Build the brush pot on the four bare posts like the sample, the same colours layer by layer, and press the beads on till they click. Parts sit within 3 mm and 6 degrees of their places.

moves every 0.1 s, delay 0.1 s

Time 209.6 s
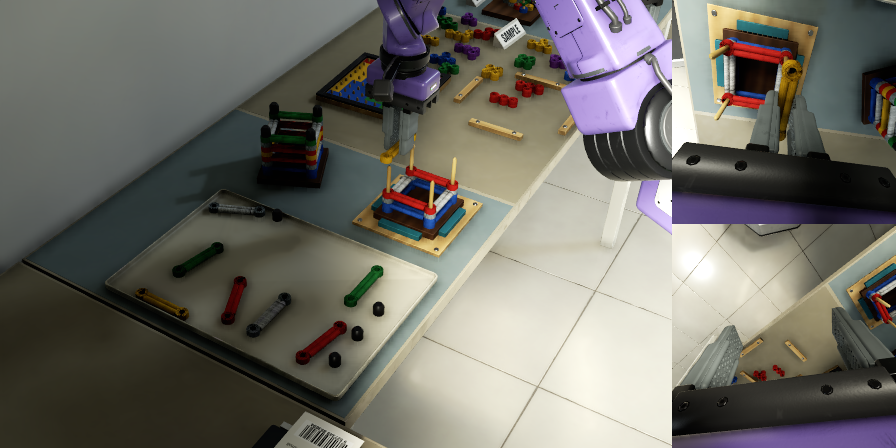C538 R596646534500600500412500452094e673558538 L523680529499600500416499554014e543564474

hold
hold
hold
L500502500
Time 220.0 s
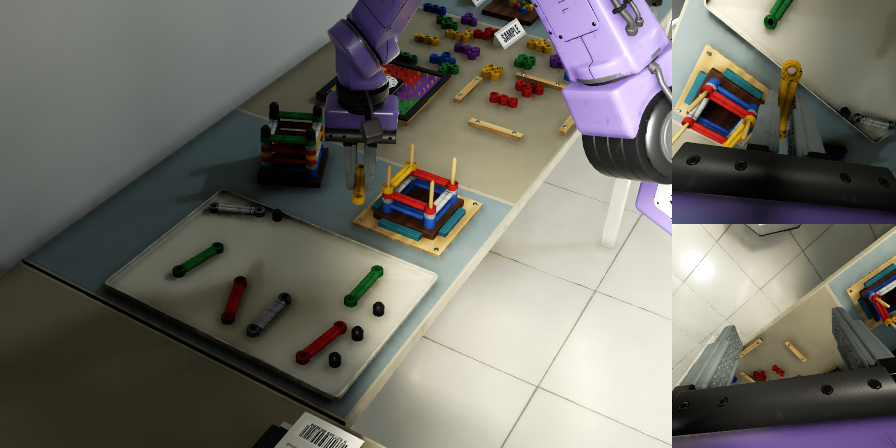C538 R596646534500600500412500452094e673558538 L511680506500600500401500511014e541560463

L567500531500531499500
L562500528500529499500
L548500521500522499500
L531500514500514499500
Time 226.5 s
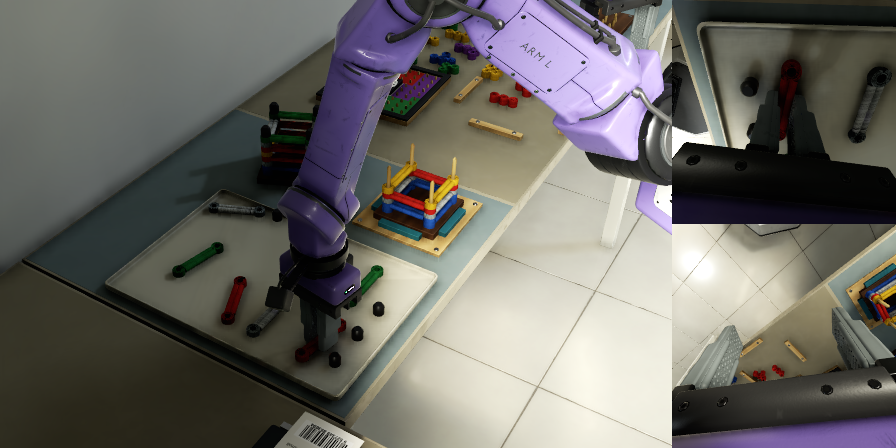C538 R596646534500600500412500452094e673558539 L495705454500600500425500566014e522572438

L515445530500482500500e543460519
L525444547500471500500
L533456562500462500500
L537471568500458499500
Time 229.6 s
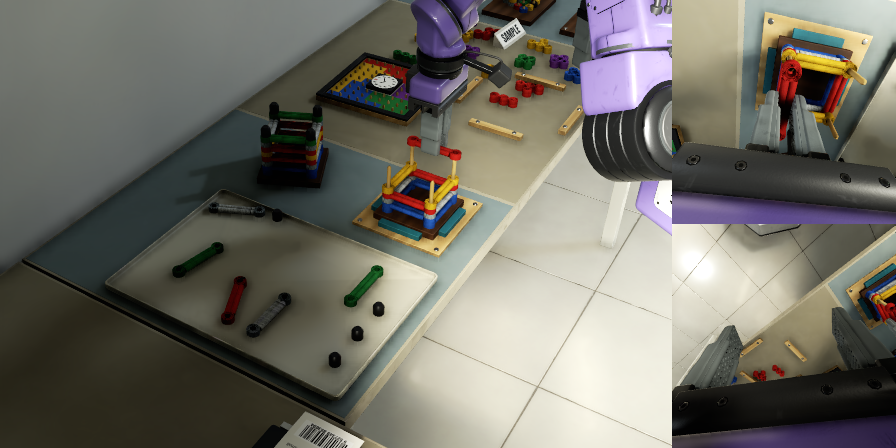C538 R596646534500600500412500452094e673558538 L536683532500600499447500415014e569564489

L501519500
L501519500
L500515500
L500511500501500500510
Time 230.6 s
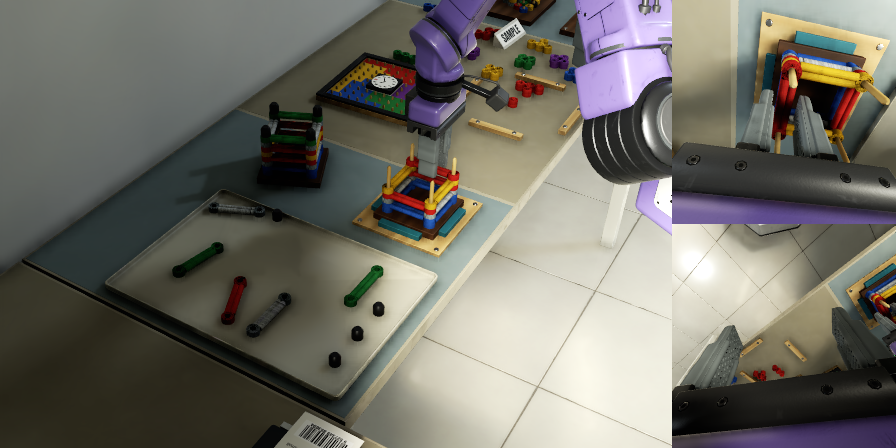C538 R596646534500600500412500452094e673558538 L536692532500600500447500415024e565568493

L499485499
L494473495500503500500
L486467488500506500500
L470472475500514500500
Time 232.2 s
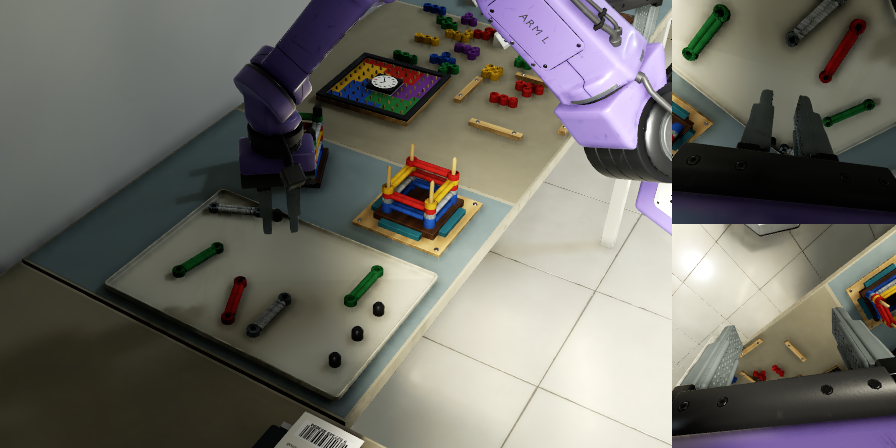C538 R596646534500600500412500452094e673558539 L478687484501600501400501493024e525570452

L469530474499514501500
L485514487
hold
L498500500
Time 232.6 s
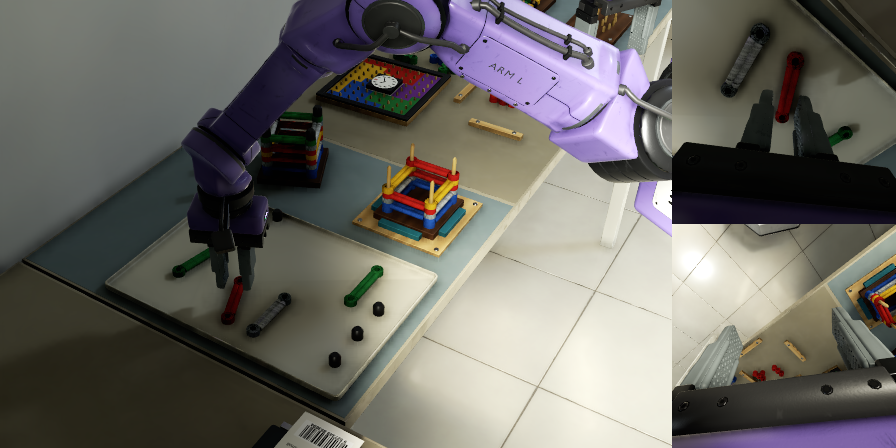C538 R596646534500600500412500452094e673558538 L465699473501600500401501513024e515583445

hold
hold
L500500500
hold
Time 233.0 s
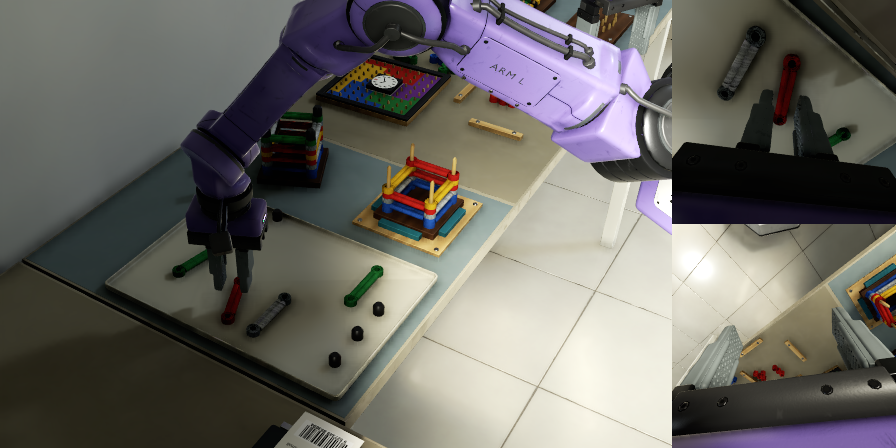C538 R596646534500600500412500452094e673558538 L465700473500600500401500514024e515583445

L501502501
L500508501
L499514501500501500500
L499518501
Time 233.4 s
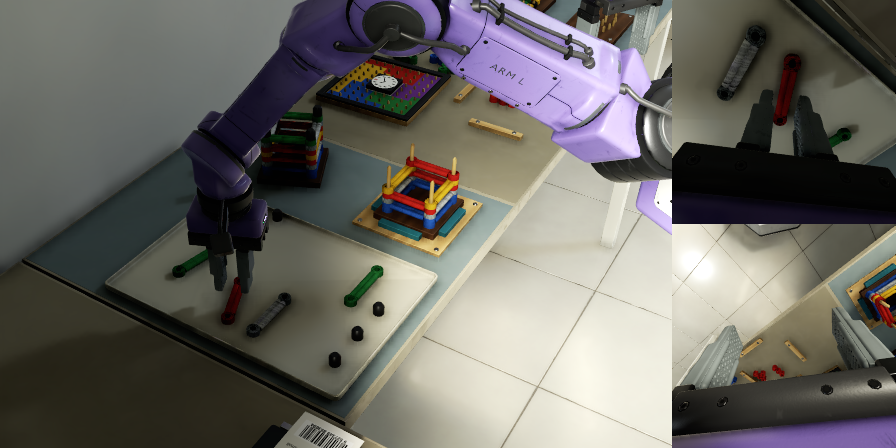C538 R596646534500600500412500452094e673558538 L465700473500600500401500514024e515584446

L499516501
L500512501
L500507500
hold
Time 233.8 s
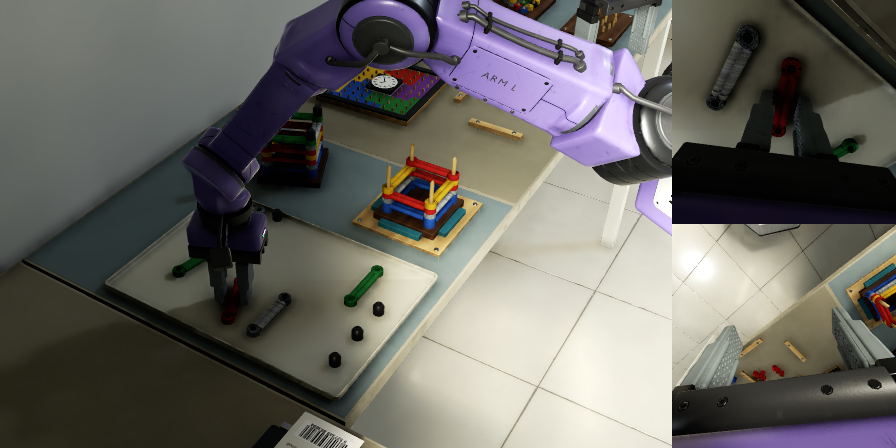C538 R596646534500600500412500452094e673558538 L464706474500600500401500515024e513588447

L500501500500500500487
hold
hold
hold
hold
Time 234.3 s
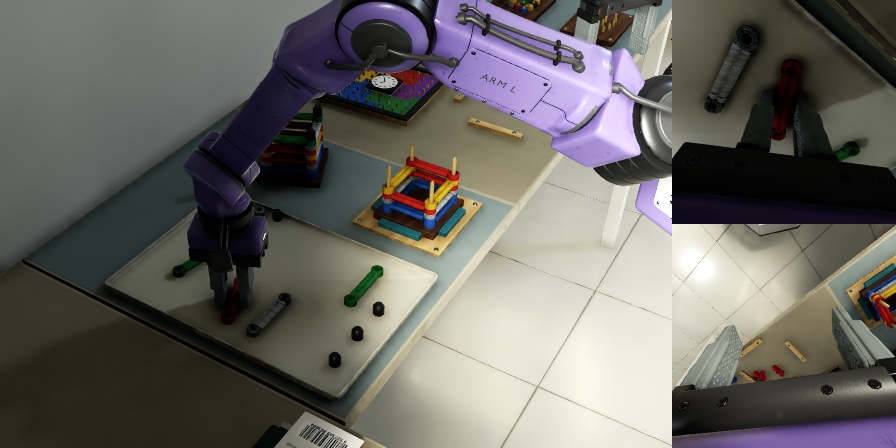C538 R596646534500600500412500452094e673558538 L464707474500600500401500515024e512588447

hold
L500497500
L500491499500500500495
L503478501500499500500
L507461504500496500500
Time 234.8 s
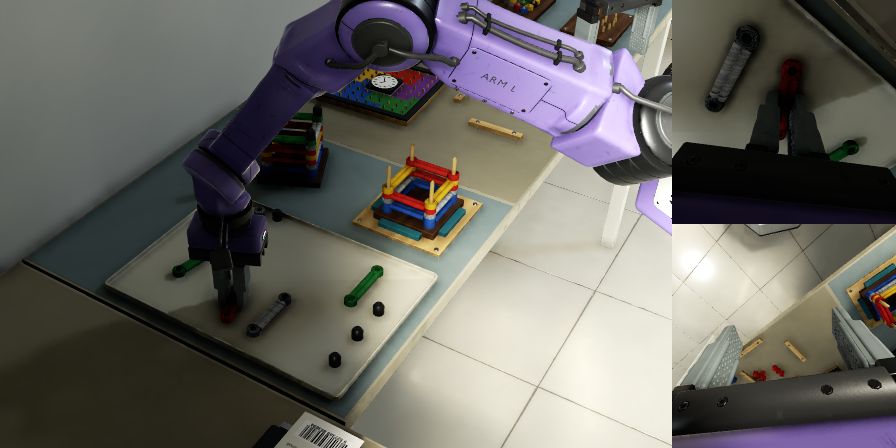C538 R596646534500600500412500452094e673558538 L464707474500600500401500515015e513588447

L520448514500490500500
L537442525500481500500
L553449535500473500500
L562463542500468499500
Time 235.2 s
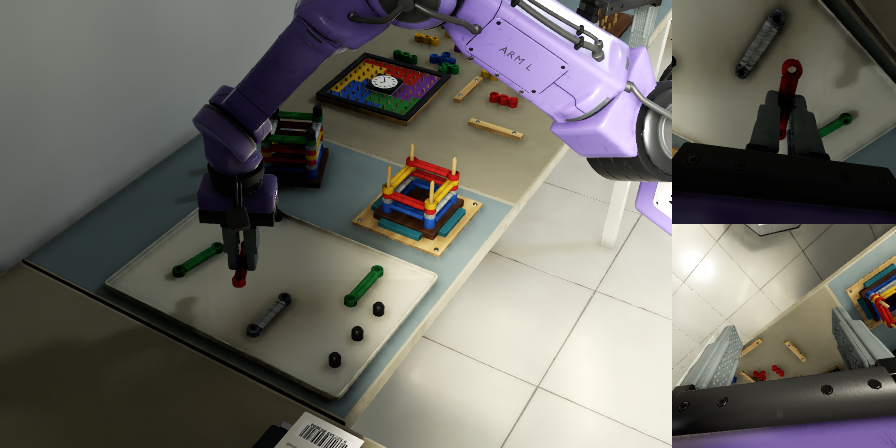C538 R596646534500600500412500452094e673558539 L470690478499600500400499504014e521575448

L566479544500465499500
L567491545500465499500
L567498545500465499500
L567501545500465499500
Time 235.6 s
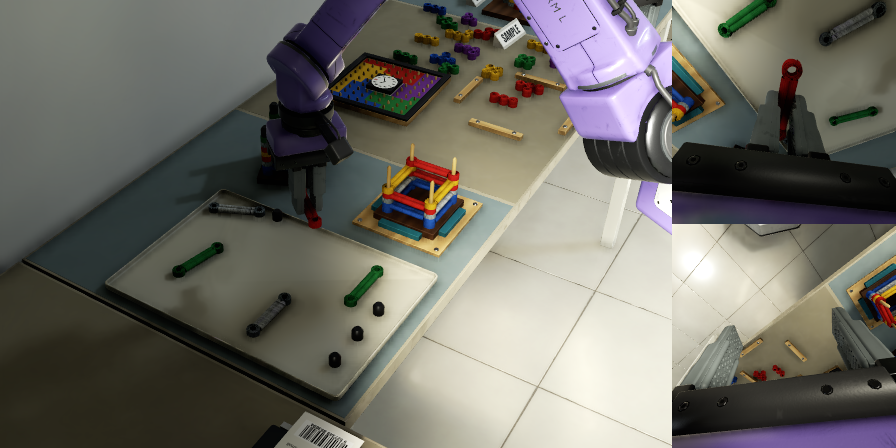C538 R596646534500600500412500452094e673558538 L490680491499600500405499469014e538561461

L567501545500465499500
L566501545501465499500
L557501538501470499500
L542501527501479499500
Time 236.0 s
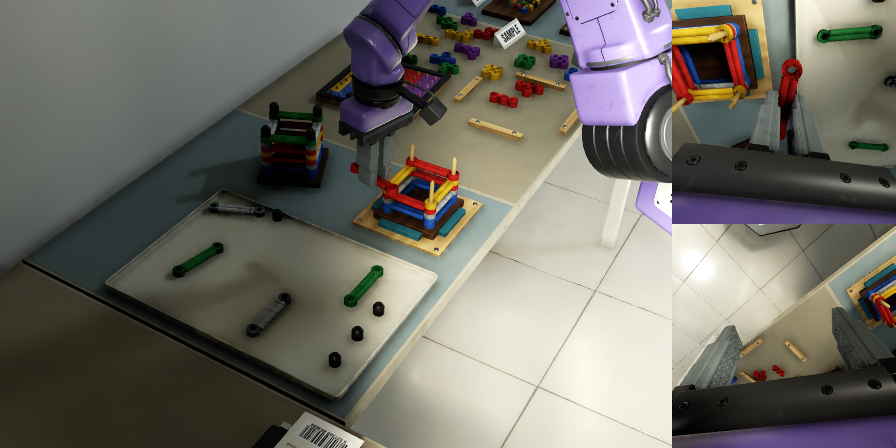C538 R596646534500600500412500452094e673558538 L515680509499600500431499428014e555559476

L524501516500488499500
L511501507500494499500
hold
hold
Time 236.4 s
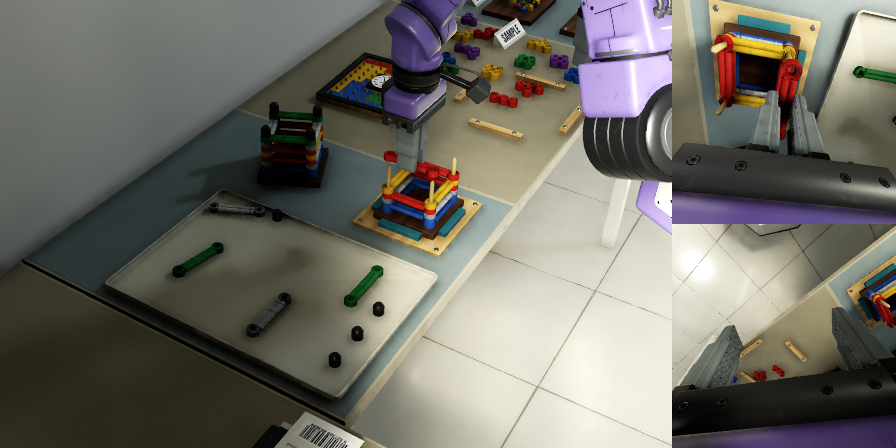C538 R596646534500600500412500452094e673558538 L527680517499600500446499416014e563559481

hold
hold
hold
L500503500
L499505500500501500500
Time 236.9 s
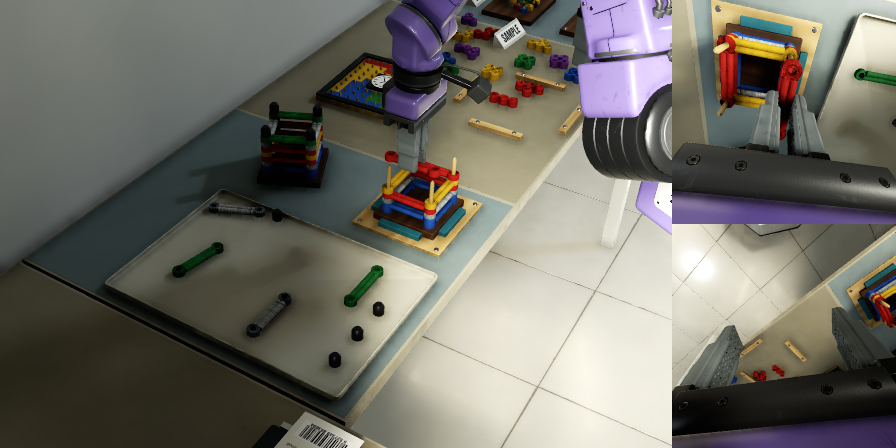C538 R596646534500600500412500452094e673558538 L527680517500600500447500415014e563559481

L499509500
L499511500
L500514500
L500517500
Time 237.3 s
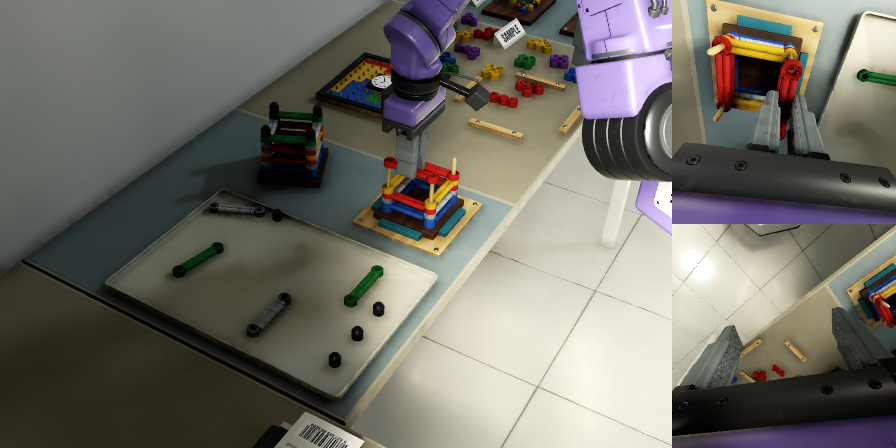C538 R596646534500600500412500452094e673558538 L526683517500600500446500416014e562560482

L500519500
L501520500
L501515500
L500510500500500500510
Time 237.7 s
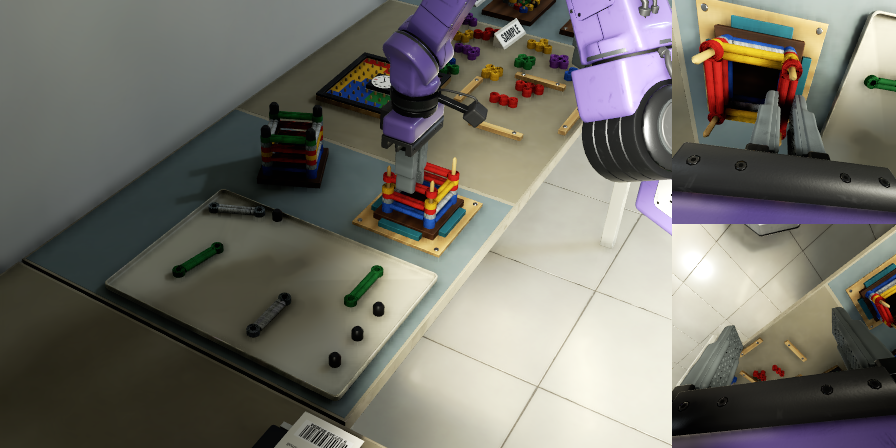C538 R596646534500600500412500452094e673558538 L526690517500600500446500416014e559564485

L500505500
hold
hold
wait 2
L500494500
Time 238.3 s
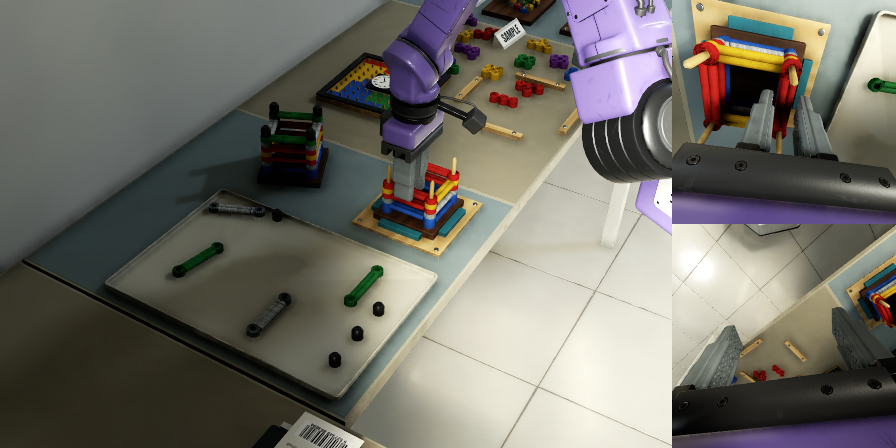C538 R596646534500600500412500452094e673558538 L526692517500600500446500416024e557565487

L500488500
L497484496501503500500
L491486490500509500500
L477491477500521500500
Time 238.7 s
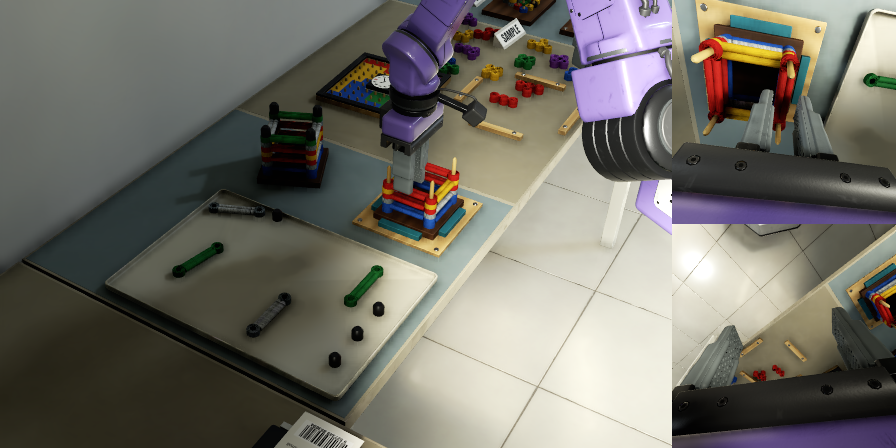C538 R596646534500600500412500452094e673558539 L526689517500600500445500416024e558563485

L463496464500532500500
L453499453500541500500
L450501448500545500500
L449500446499547500500
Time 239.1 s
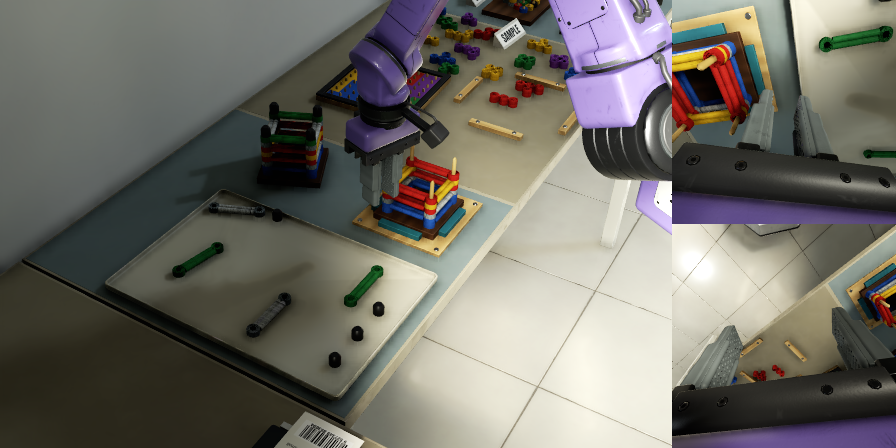C538 R596646534500600500412500452094e673558539 L513686504500600501416500445024e548561474

L448501446499548500500
L447504446499548501500
L447510446500548501500
L448522448500546501500
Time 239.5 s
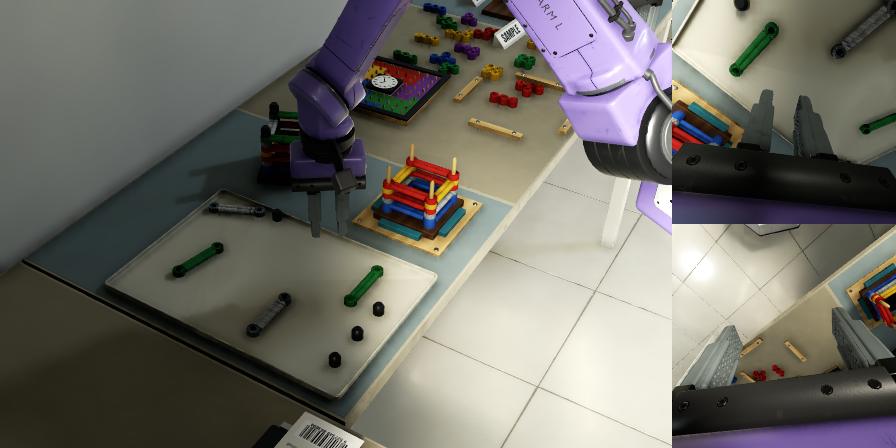C538 R596646534500600500412500452094e673558539 L495687484500600501400500501024e533563455

L452533451500543501500
L463533462499533501500
L476525475499522501500
L488512488499511501500
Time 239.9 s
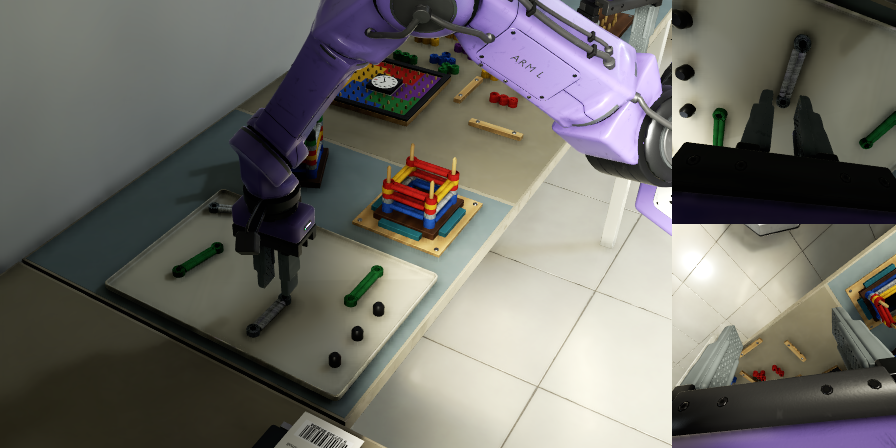C538 R596646534500600500412500452094e673558539 L480696470501600501411500545024e521575438

hold
L499500499
hold
hold
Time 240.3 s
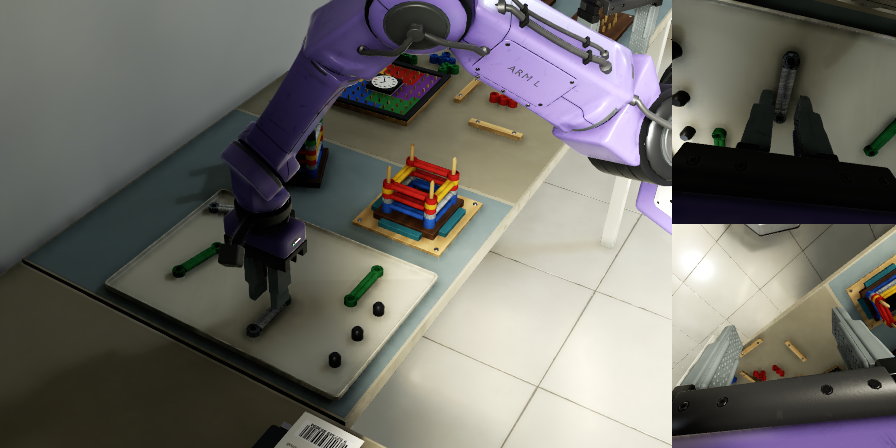C538 R596646534500600500412500452094e673558539 L477699467500600500415500553024e518578436

L499506500
L499511500
L500516499
L500517500
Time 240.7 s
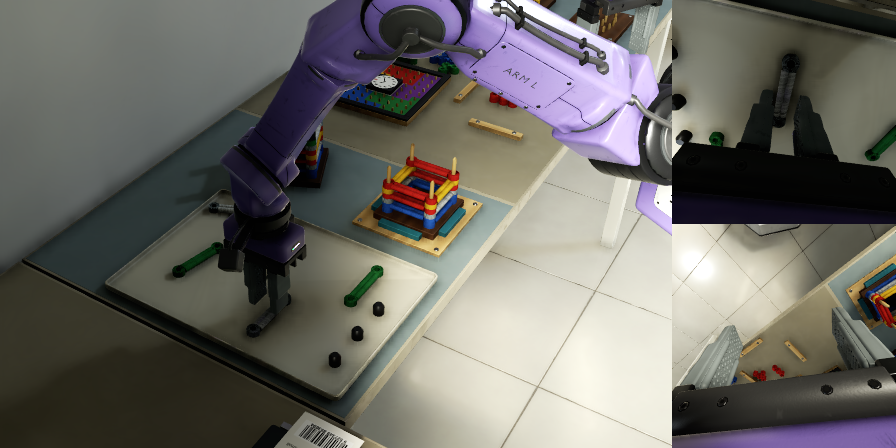C538 R596646534500600500412500452094e673558538 L477702466500600500415500553024e517579436

L500515500
L500510500
L500505500
L500502501500500500487
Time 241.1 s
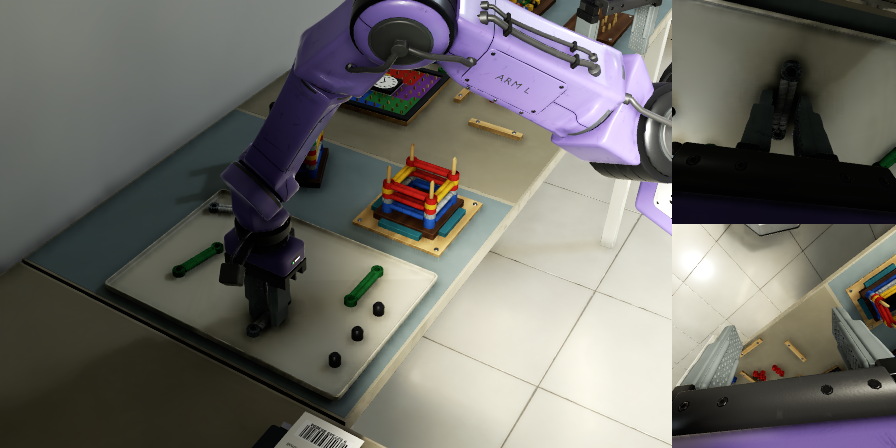C538 R596646534500600500412500452094e673558538 L477707466500600500415500553024e515583438

hold
L500500500
hold
L500499500
L500495500500500500495
L501489500
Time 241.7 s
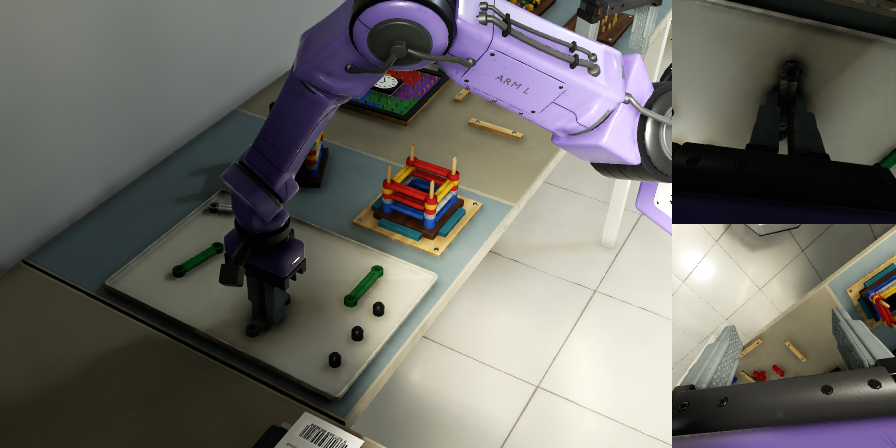C538 R596646534500600500412500452094e673558538 L477707466500600500415500553015e515583438

L502474502
L505460507
L515449519
L526447534e532460517
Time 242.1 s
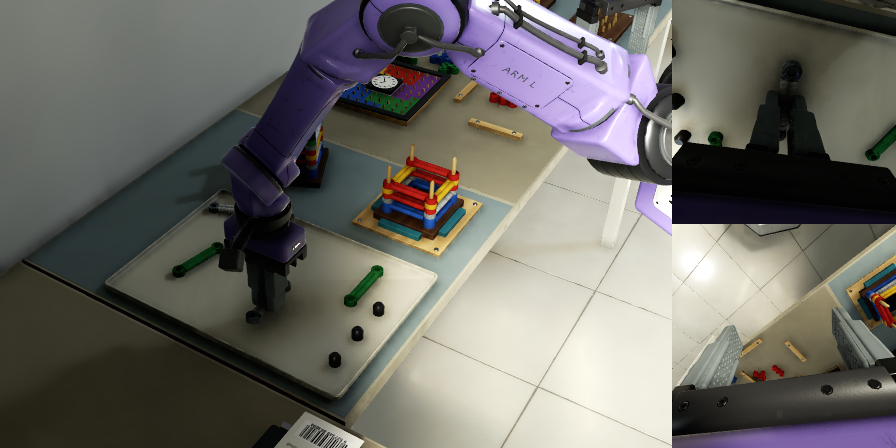C538 R596646534500600500412500452094e673558539 L477699467500600500415500553014e518578437

L536454546e533463528
L541465554
L544479558
L544491559
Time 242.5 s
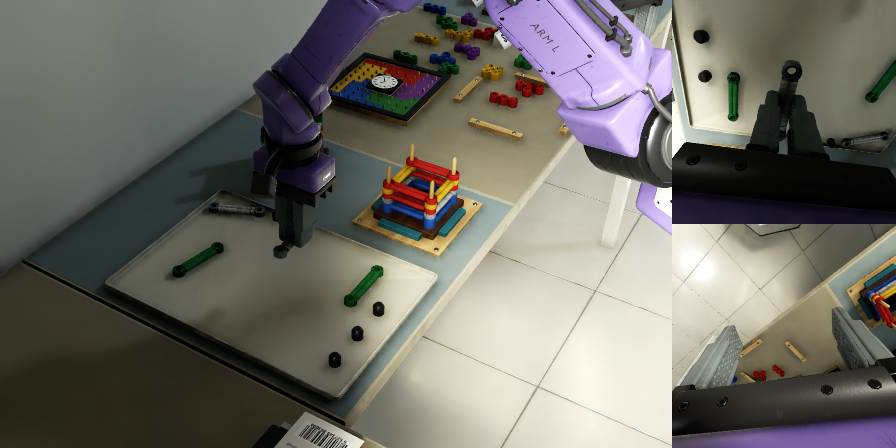C538 R596646534500600500412500452094e673558538 L488683482499600500415500553014e530565445

L545498558
L545500559501501500500
L545501559
L545501559
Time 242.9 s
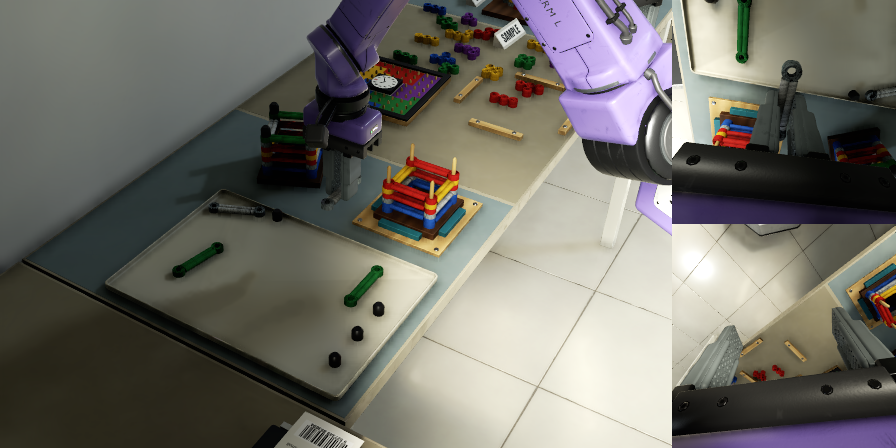C538 R596646534500600500412500452094e673558538 L501680500500600499415500553014e536561458

L544501557
L541501553501500499500
L532501540
L521500527
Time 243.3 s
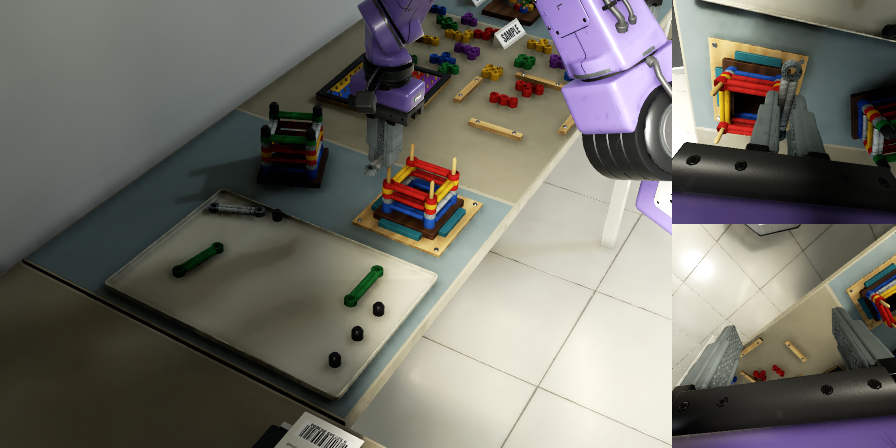C538 R596646534500600500412500452094e673558538 L518680522499600499416500554014e543562472

L510500513
L504500505
hold
hold
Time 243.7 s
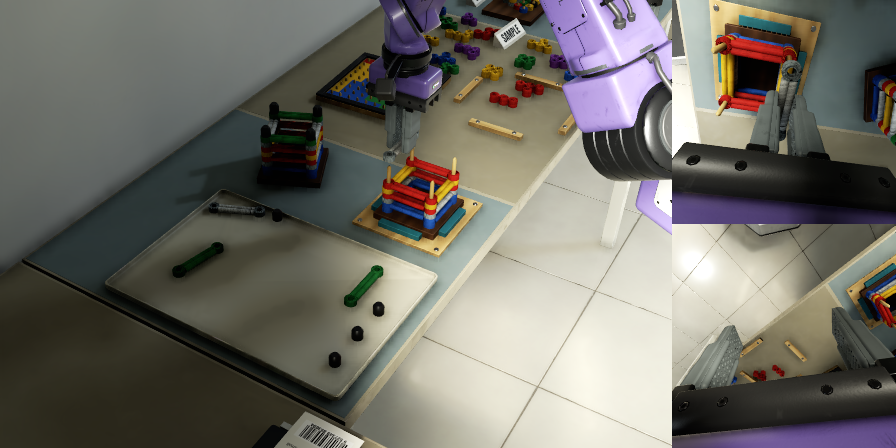C538 R596646534500600500412500452094e673558538 L524680529500600500416500554014e545563476

hold
L500502500
L500505500
L500509500
L500512500
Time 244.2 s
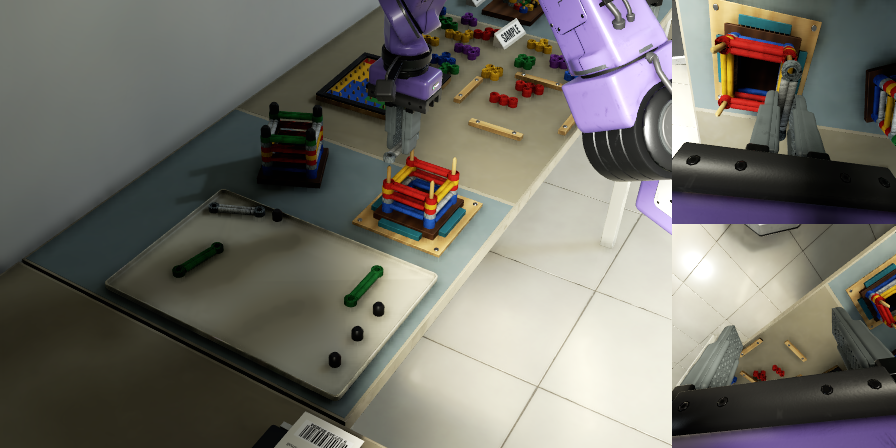C538 R596646534500600500412500452094e673558539 L524681529500600500416500554014e545564477

L500517500
L500521500
L500519500
L500513500500500500510
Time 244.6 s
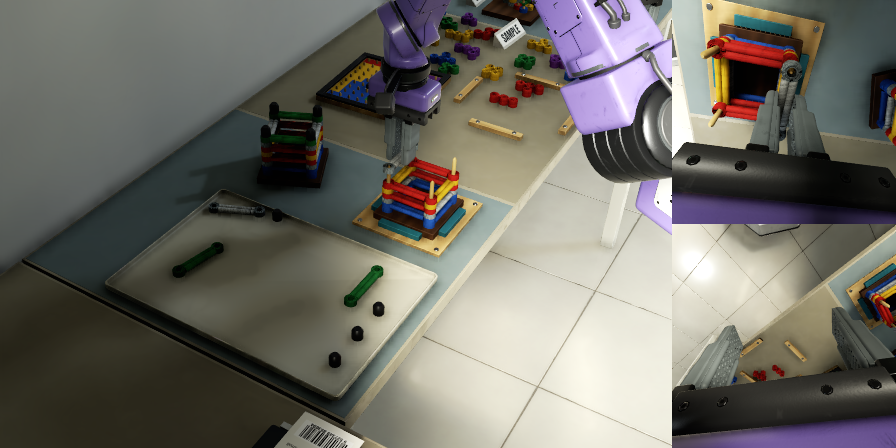C538 R596646534500600500412500452094e673558539 L524687529500600500416500554014e544567480

L500505500500500500509
hold
hold
hold
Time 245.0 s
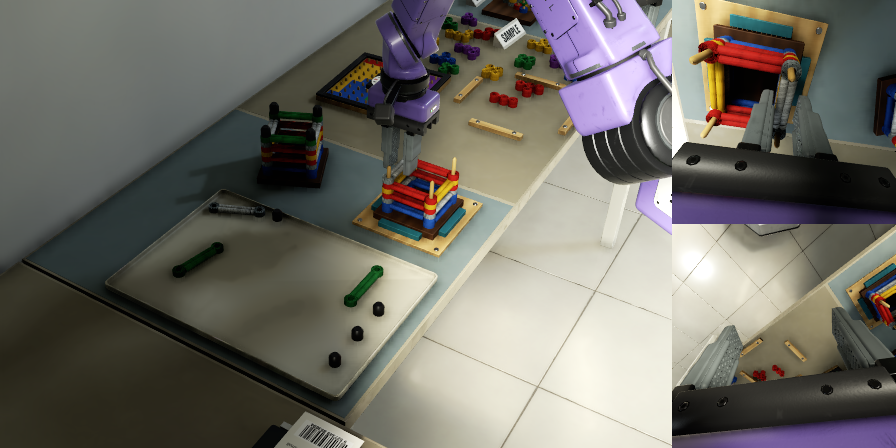C538 R596646534500600500412500452094e673558539 L524690529500600500416500554023e543569481

hold
L500494499
L499486499500501500500
L493477499500504500500
L483472499500509500500
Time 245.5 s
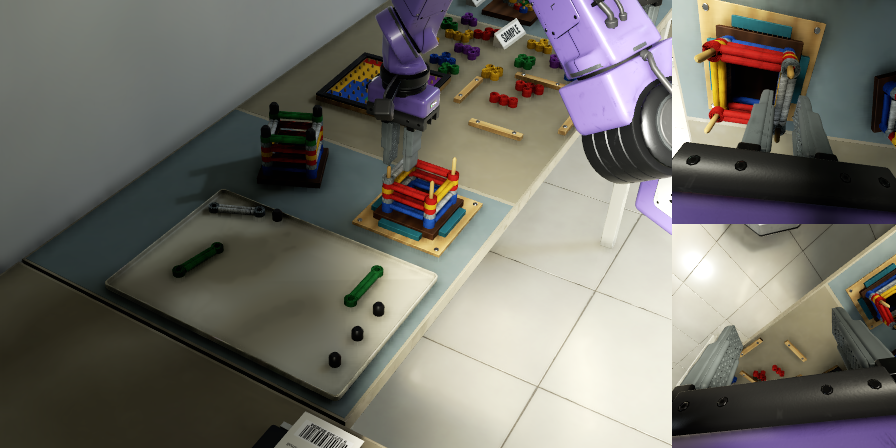C538 R596646534500600500412500452094e673558539 L523687529500600500416500554023e543567480

L463479498500520500500
L443489497500530500500
L428498496500537500500
L421502495500540500500
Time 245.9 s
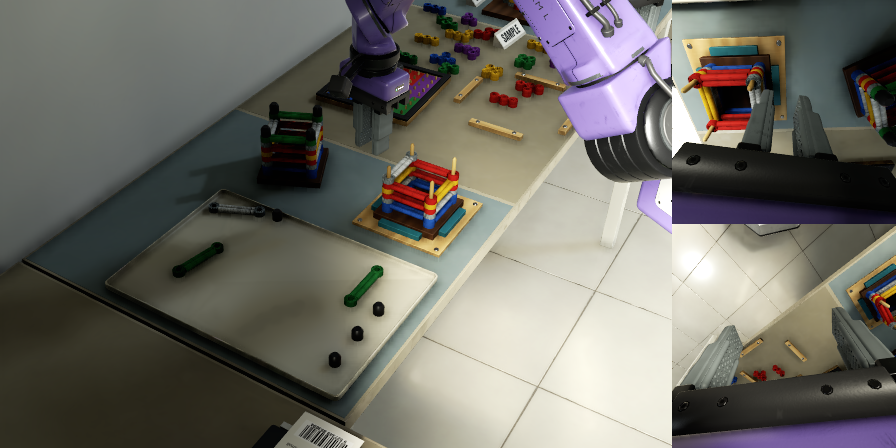C538 R596646534500600500412500452094e673558539 L513680529500600500429500570023e537567473

L420511494500541501500
L420523494500541501500
L422538495500541501500
L425548495500538501500
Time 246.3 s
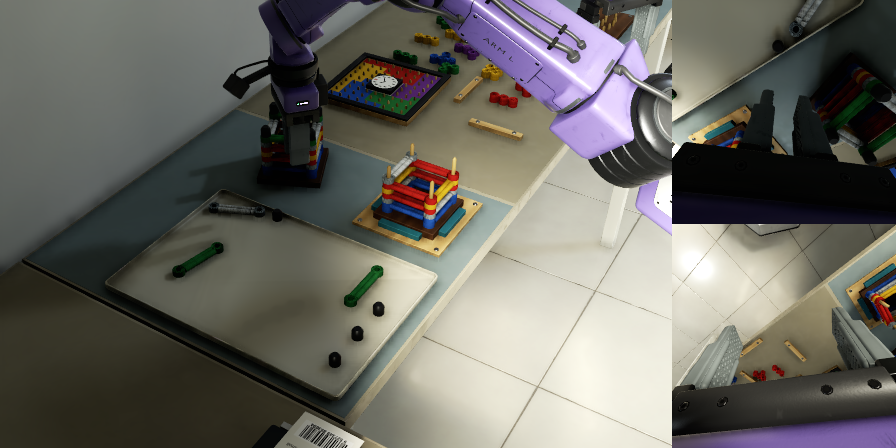C538 R596646534500600500412500452094e673558539 L481685526501600500478500598023e520582467

L442544495500530501500
L461531496501520501500
L482515499501510501500
hold
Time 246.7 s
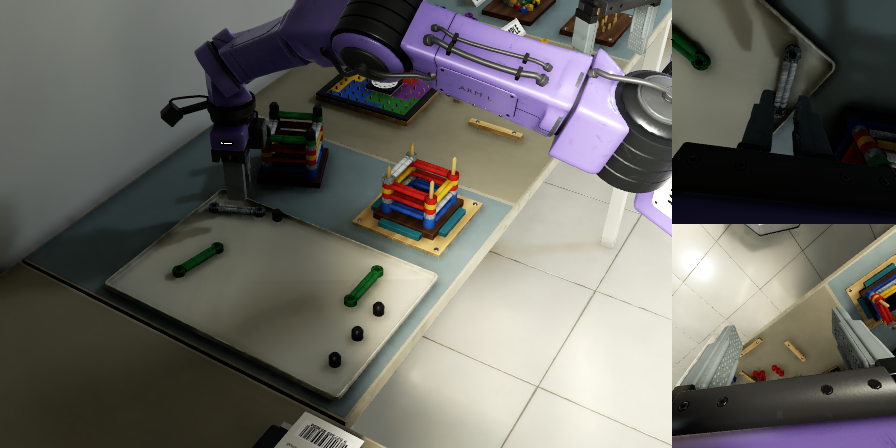C538 R596646534500600500412500452094e673558538 L461699524501600499512501599023e513604470

hold
L500500502
hold
hold
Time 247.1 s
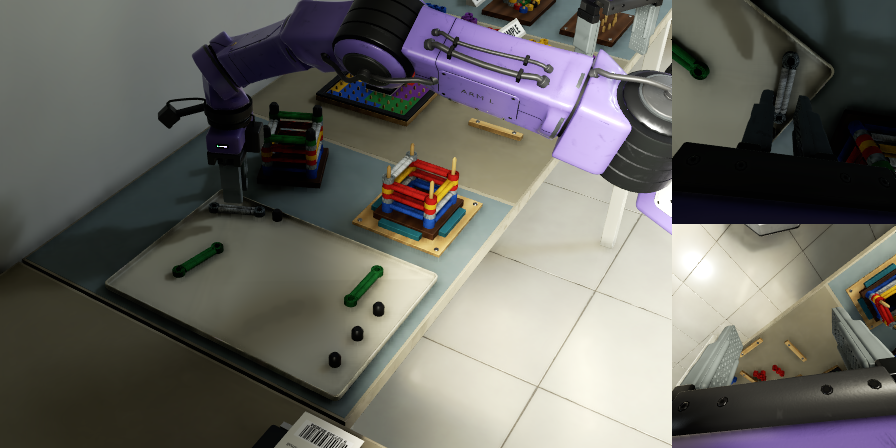C538 R596646534500600500412500452094e673558539 L461699525500600500514500599023e512606470

hold
hold
L501499501
L501499501
